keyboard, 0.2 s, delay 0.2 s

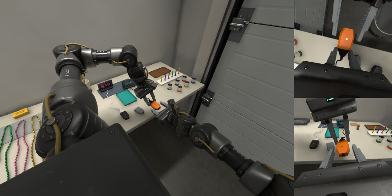R 58 479 469, -49 31 81, 77 -28 58, 56. L 24 479 514, 36 93 -4, -77 27 -58, 34. Camera 1372, 0 66 75, 100 0 0

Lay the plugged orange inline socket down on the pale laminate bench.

R> d14 r22 s32 z13 L> d2 f2 w6 j1 x34
